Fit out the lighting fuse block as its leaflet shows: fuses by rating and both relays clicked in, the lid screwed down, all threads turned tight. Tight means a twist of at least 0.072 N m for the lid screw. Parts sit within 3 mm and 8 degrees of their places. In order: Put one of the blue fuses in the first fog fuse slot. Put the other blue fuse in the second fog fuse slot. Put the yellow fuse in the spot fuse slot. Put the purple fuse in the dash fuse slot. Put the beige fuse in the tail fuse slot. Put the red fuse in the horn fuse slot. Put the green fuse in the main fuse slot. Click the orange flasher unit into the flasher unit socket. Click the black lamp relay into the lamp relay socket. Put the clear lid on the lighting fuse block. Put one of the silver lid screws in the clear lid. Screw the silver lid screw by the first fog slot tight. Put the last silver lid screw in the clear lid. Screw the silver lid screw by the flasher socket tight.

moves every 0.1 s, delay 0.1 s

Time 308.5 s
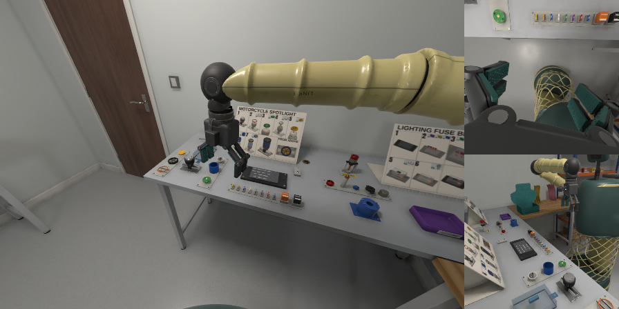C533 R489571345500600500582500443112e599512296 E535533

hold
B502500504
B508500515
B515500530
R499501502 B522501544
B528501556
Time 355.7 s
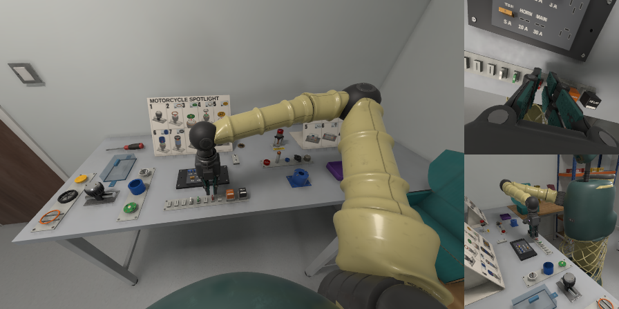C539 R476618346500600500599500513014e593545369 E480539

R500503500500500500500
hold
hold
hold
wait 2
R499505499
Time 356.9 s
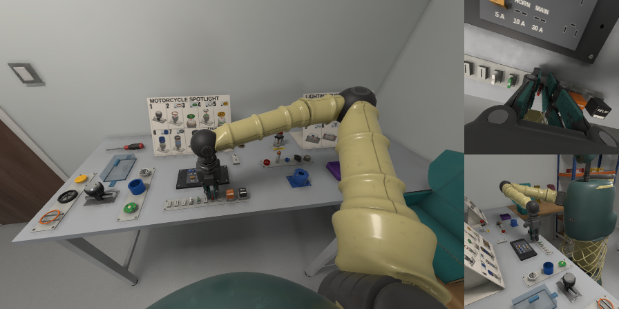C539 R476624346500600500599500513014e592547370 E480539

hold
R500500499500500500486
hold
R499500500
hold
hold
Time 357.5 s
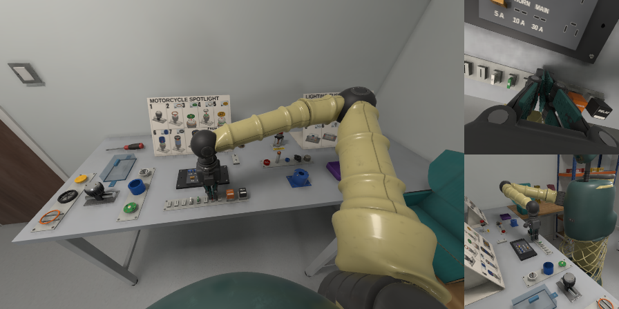C539 R476624346500600500599500513004e592548370 E480539

hold
R500491500
R499482501500501501500
R497478503500506500500
R495479507500514500500
R492486512500525500500e496492499
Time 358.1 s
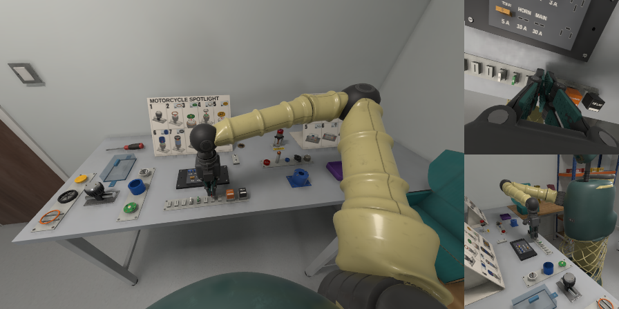C539 R475618347500600500600500509004e592544369 E480539

R491495516500535500500e493495501
R489499518500540500500e490492501
R488500519500540500500e490492501
R488500519501540500500e490492501
R489500518501540500500e490493501
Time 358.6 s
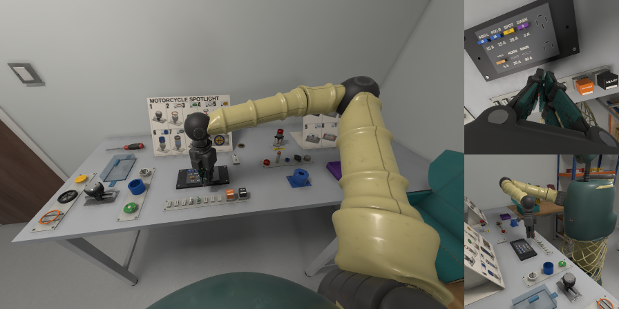C539 R470614356500600500585500448004e589540369 E480539

R489499518500540500500e489493501
R489500518500539500500e489493501
R490503516501535500500e490495502
R492506513501529500500
R495510508501517500500
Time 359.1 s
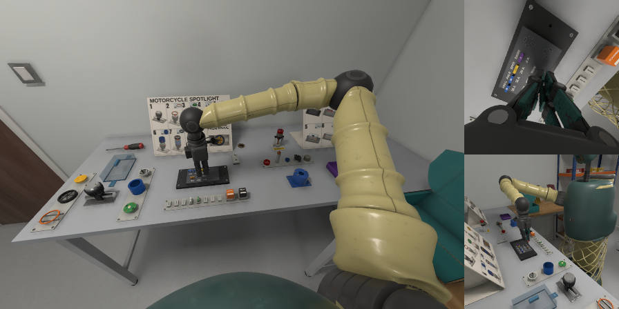C539 R464615365500600500528500404004e583536370 E480539

R498513503
R499509500
R500503499
hold
hold
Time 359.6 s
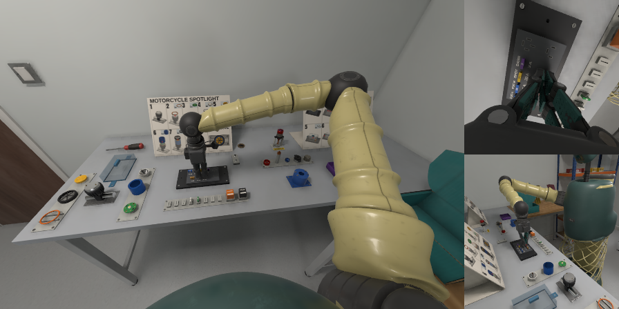C539 R463620368500600500513500401004e581537371 E480539

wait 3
R500501500
R500502500
R500504500
R499506500
R499507500
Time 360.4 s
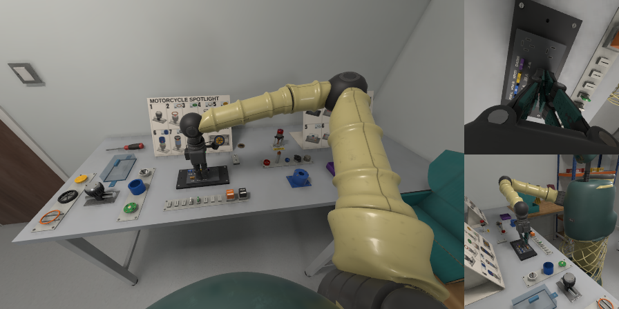C539 R463621368500600500514500401004e581538371 E480539

R500508500
R500509500
R500509500499500500500
hold
R500507500
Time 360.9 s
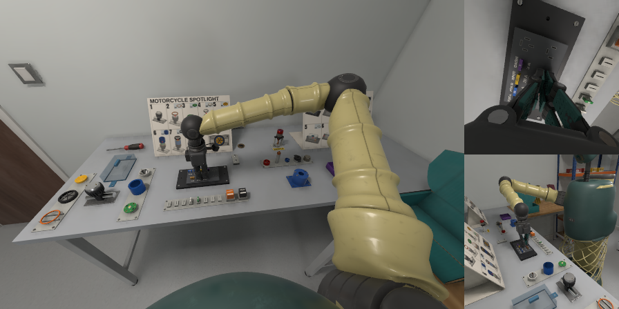C539 R463622368499600500514500401004e581539372 E480539

R500503500
R500499500
R500498500
hold
hold
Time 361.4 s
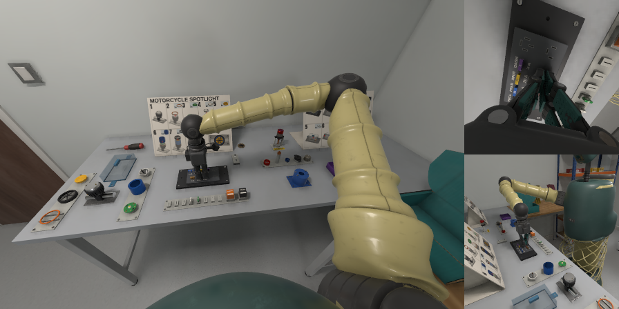C539 R463622368500600499514499401004e581538371 E480539

R500499500501500500514
R500499500501500500508
hold
R499500500
hold
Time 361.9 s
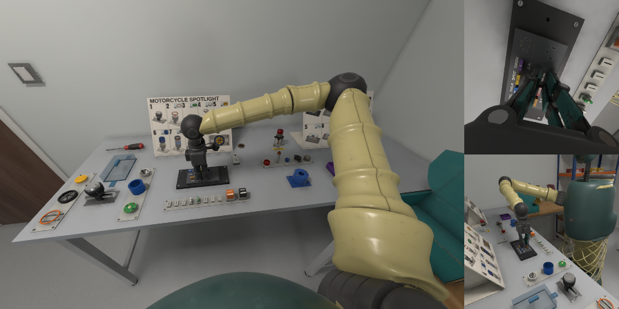C539 R463622368500600500513500401014e581538371 E480539

hold
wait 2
R500490499
R500481498500498500500
R499482493500487500500
R499488487499476500500e501502500
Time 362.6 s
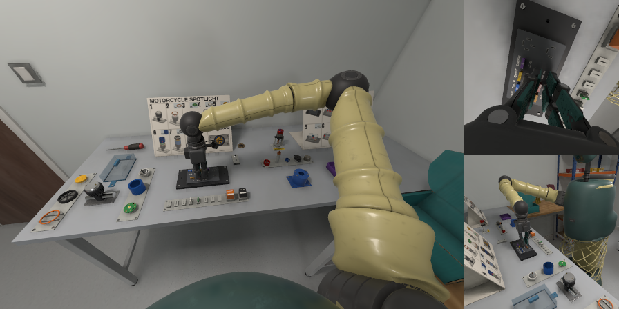C539 R463618367500600500515500401014e581536370 E480539

R499494483499468500500e500507502
R499498482500464500500
R499499481500462500500
R499500480500462500500
R499500480500463500500
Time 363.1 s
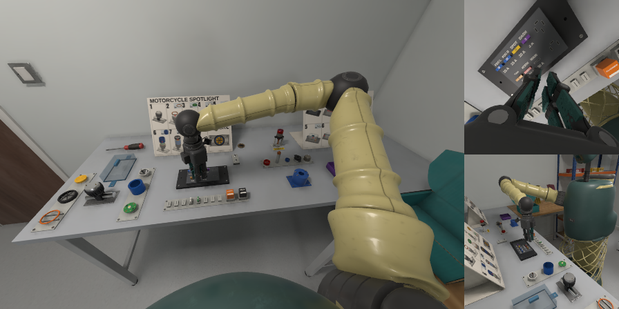C539 R463614359500600500568500427014e581538371 E480539

R499500480500463500500e496507503
R499500480500462500500e494508503
R499501481500463500503e494507503
R499504484499469499500e495507504
R499507487499475499500
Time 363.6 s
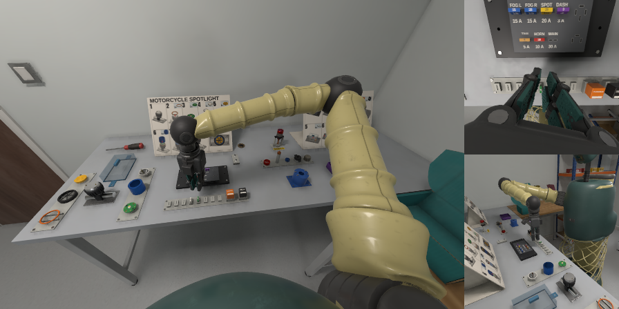C539 R462614348500600501599500490017e579541372 E480539

R499511493500486500500
R500513497
R501508499
R500502500
hold
